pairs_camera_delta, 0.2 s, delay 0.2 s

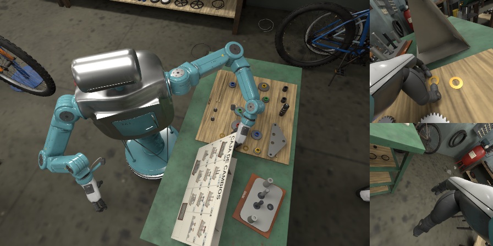R -377 329 1000, 3 41 91, 27 88 -40, 96, tips 15 -12 123, 21 106 124, 4 106 125. L 232 98 1105, -29 43 86, 14 -87 48, 11, tips 18 -28 107, 18 -64 108, 7 -43 67. Base. Camera 1026, -6 -49 -87

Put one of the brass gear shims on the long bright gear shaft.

R: position x=+0 y=+0 z=+0 rotation rx=-0.1 ry=+0.1 rz=+0.0 | L: position x=-1 y=-8 z=-15 grip=-11 thumb thumb_x=+0 thumb_y=-3 thumb_z=-2 index index_x=+0 index_y=+4 index_z=-2 middle middle_x=+0 middle_y=+0 middle_z=-3 | base forward=+0 left=+0 turn_left=+0.0
